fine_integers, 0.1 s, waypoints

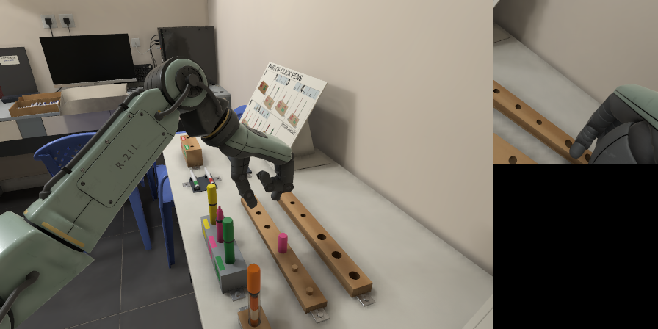R 428 465 137, 7 3 -100, 92 39 7, 15, tips 19 32 149, 20 80 150, 8 52 90, -13 49 79. Camera 435 -18 450, -7 89 -45, 100 7 -2
42789,46511,13685,17122,25840,898,1510,1942,3194,14914,2042,7989,15014,790,5240,8983,-1321,4873,7931

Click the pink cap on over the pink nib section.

45852,45721,9185,17174,25743,951,1520,1961,3226,14905,2019,7975,15042,784,5242,8894,-1320,4883,7893
